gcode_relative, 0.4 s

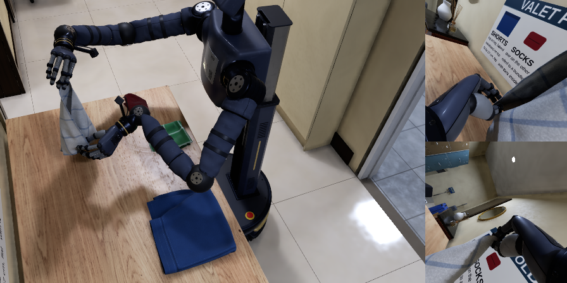R 640 105 1192, 42 76 -49, -31 63 71, 0, tips 17 45 123, 23 52 126, 8 48 126, -13 47 122, -27 48 109. L 623 167 970, 90 -28 -35, -30 -95 0, 7, tips 15 -34 124, 21 -55 126, 4 -57 125, -12 -53 122, -28 -55 109. Base. Camera 552 1165 2046, -25 -62 -74, -95 31 6

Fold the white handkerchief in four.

T2 G91 G1 X0.0 Y0.0 Z0.0 A0.0 B0.0 C0.0 S0.0
T2 M100 (thumb) 0.4 -5.7 0.1
T2 M100 (index) 0.1 6.7 -0.6
T2 M100 (middle) 0.0 6.7 0.1
T2 M100 (ring) 0.0 4.6 0.1
T2 M100 (little) -0.4 3.2 0.1
